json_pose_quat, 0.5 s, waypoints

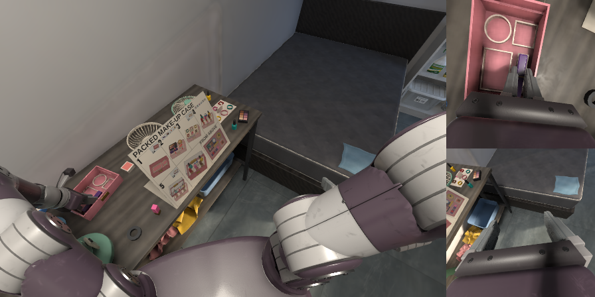R 211 -424 262, 71 -27 -65, -35 -94 0, 94. L 452 426 48, 33 -23 -92, -57 -82 0, 17. Base. Head -12 51. Camera 15 -15 789, 61 -13 -78, -22 -98 0
{"right": {"position": [0.211, -0.424, 0.262], "rotation": [0.077, 0.893, -0.161, 0.414], "gripper": 0.094}, "left": {"position": [0.452, 0.426, 0.048], "rotation": [0.061, 0.934, -0.291, 0.196], "gripper": 0.017}, "base": [0.000, 0.000, 0.000], "head": [-0.217, 0.899]}

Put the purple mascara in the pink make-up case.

{"left": {"position": [0.451, 0.426, 0.044], "rotation": [0.060, 0.935, -0.291, 0.196], "gripper": 0.000}, "base": [0.000, 0.000, -0.001]}
